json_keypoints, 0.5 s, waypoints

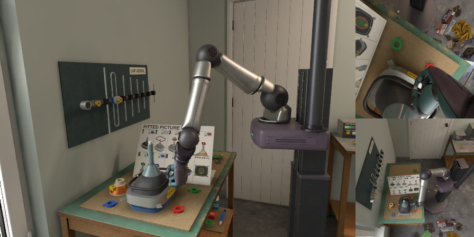R 507 211 109, 81 -26 -52, -51 10 -85, 0, tips 17 37 106, 19 55 109, 6 45 63, -10 43 56, -22 42 51. Base. Camera 243 1130 552, 22 -96 -18, -98 -22 -3
{"arm": {"points": [409.5, 242.5, 171.8, 512.1, 209.8, 117.9, 501.8, 211.8, 100.9], "thumb": [16.8, 36.7, 106.2], "index": [19.0, 54.6, 109.1], "middle": [6.5, 44.5, 62.9], "ring": [-9.9, 42.9, 55.6], "little": [-22.2, 41.6, 50.6]}, "base": [0.0, 0.0, 0.000]}

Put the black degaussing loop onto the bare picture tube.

{"arm": {"points": [409.5, 242.5, 149.8, 512.1, 209.8, 95.9, 501.8, 211.8, 78.9], "thumb": [20.8, 61.7, 84.2], "index": [24.9, 26.6, 85.2], "middle": [6.5, 44.7, 63.1], "ring": [-9.9, 43.0, 55.3], "little": [-21.3, 41.1, 51.1]}, "base": [-0.2, -0.1, 0.000]}
